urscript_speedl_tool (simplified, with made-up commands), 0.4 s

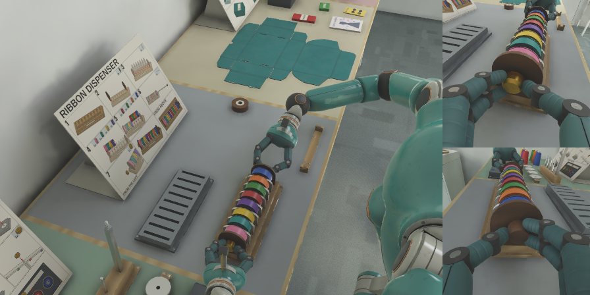R 119 916 892, -44 28 -85, -90 -18 41, 15, tips 0 -16 144, 12 16 145, -12 17 146. L 16 914 626, 14 39 91, 99 -1 -15, 17, tips 0 15 144, 12 -20 147, -12 -19 148. Base. Camera 1750, 0 68 73, 100 1 0

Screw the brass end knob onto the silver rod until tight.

right: speedl(in_tool([0.005, 0.006, -0.001, 0.47, -0.05, 1.55]), a=5)
right: rq_move(255)
right: set_thumb([0.000, 0.000, 0.000])
right: set_index([0.000, -0.002, 0.000])
right: set_middle([0.000, -0.002, 0.000])
left: speedl(in_tool([-0.005, 0.001, 0.003, 0.40, 0.24, 0.98]), a=5)
left: rq_move(252)
left: set_thumb([0.000, 0.000, 0.000])
left: set_index([0.000, 0.000, 0.000])
left: set_middle([0.000, 0.016, -0.008])
set_base([0.000, 0.000, 0.000])
